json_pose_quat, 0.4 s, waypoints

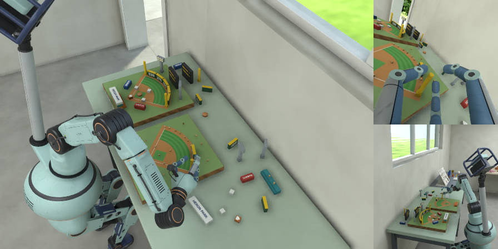R 290 -421 121, 83 56 -7, 56 -83 -1, 37, tips 0 -27 147, 23 13 146, -23 13 146. Base. Camera -184 -1012 1154, 41 54 -74, 79 -61 -1
{"arm": {"position": [0.290, -0.421, 0.121], "rotation": [0.202, -0.702, -0.211, -0.650], "gripper": 0.037, "thumb": [0.000, -0.027, 0.147], "index": [0.023, 0.013, 0.146], "middle": [-0.023, 0.013, 0.146]}, "base": [0.000, 0.000, 0.000]}

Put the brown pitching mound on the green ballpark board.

{"arm": {"position": [0.320, -0.395, 0.182], "rotation": [0.241, -0.770, -0.146, -0.572], "gripper": 0.041, "thumb": [0.000, -0.028, 0.147], "index": [0.024, 0.014, 0.146], "middle": [-0.025, 0.014, 0.146]}}
